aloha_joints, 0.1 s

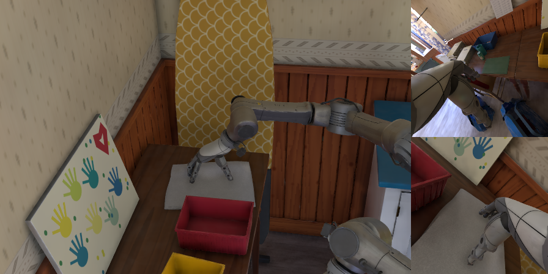R joints -28 65 42 90 -120 67 -165, 373 -751 35, 0 0 -100, 78 -63 0, 104, tips 9 -10 133, 25 112 135, 7 113 135, -11 113 131. L joints 101 37 -71 93 -110 87 -102, 605 -46 240, 0 0 -100, -100 0 0, 104, tips 9 10 133, 25 -112 135, 6 -113 135, -11 -113 131. Torso joints 527. Camera 1068 405 1169, -41 -70 -58, -84 54 -6
[1.764, 0.638, -1.235, 1.630, -1.923, 1.526, -1.775, 1.00, 0.009, 0.010, 0.133, 0.025, -0.112, 0.135, 0.006, -0.113, 0.135, -0.011, -0.113, 0.131, -0.495, 1.129, 0.741, 1.571, -2.098, 1.161, -2.877, 1.00, 0.009, -0.010, 0.133, 0.025, 0.112, 0.135, 0.007, 0.113, 0.135, -0.011, 0.113, 0.131, 0.527]

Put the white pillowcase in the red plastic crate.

[1.765, 0.638, -1.235, 1.630, -1.922, 1.527, -1.775, 1.00, 0.009, 0.010, 0.133, 0.025, -0.112, 0.135, 0.006, -0.113, 0.135, -0.011, -0.113, 0.131, -0.512, 1.136, 0.693, 1.554, -2.089, 1.097, -2.864, 1.00, 0.009, -0.010, 0.133, 0.025, 0.112, 0.135, 0.007, 0.113, 0.135, -0.011, 0.113, 0.131, 0.527]
